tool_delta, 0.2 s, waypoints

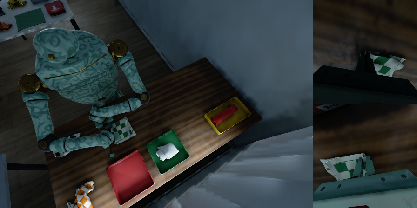R -282 984 168, 0 100 9, -87 4 -50, 9. L -338 984 280, 7 100 -4, 86 -4 50, 3. Base. Camera 1005, 0 91 42, 100 0 0

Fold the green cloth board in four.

R499496487498500500491 L499503488502500500497 B500500500
